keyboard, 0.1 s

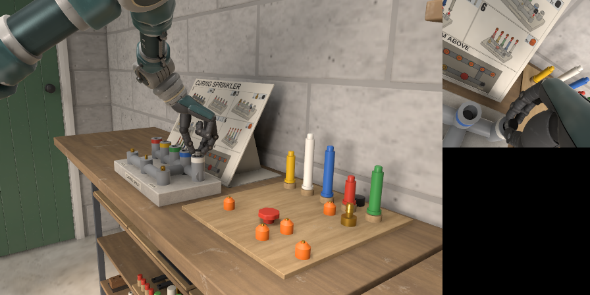R -58 206 875, 0 100 1, 93 0 37, 10, tips 15 33 124, 24 57 125, 7 59 125, -10 43 56, -22 42 51. Base. Camera 322, 0 23 97, 100 0 0

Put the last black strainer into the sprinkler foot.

> f1 x10
